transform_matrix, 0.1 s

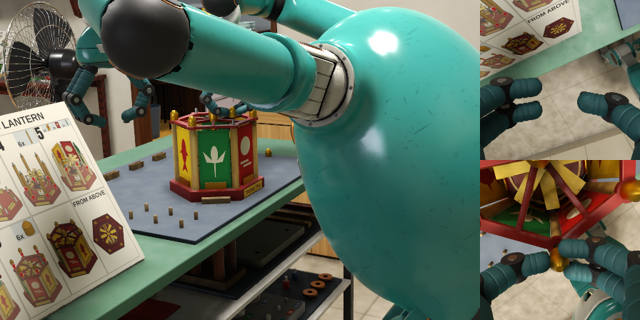R 346 -37 188, -4 -6 -100, -61 -79 7, 7, tips 0 -16 129, 12 7 131, -12 10 131. L 326 357 249, 0 1 -100, -48 -88 -1, 29, tips 0 24 130, 12 -23 131, -12 -23 131. Base. Camera -325 1108 445, 48 -84 -26, -87 -49 -4
right matrix: 0.794 -0.606 -0.040 0.346 -0.607 -0.792 -0.063 -0.037 0.007 0.074 -0.997 0.188; gripper: 0.007; thumb: 0.000 -0.016 0.129; index: 0.012 0.007 0.131; middle: -0.012 0.010 0.131
left matrix: 0.876 -0.482 0.003 0.326 -0.482 -0.876 0.006 0.357 0.000 -0.007 -1.000 0.249; gripper: 0.029; thumb: 0.000 0.024 0.130; index: 0.012 -0.023 0.131; middle: -0.012 -0.023 0.131
base: 0.000 0.000 0.000

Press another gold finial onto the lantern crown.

right matrix: 0.794 -0.606 -0.039 0.346 -0.607 -0.792 -0.063 -0.037 0.007 0.074 -0.997 0.180; gripper: 0.000; thumb: 0.000 -0.013 0.128; index: 0.012 0.004 0.130; middle: -0.012 0.007 0.130
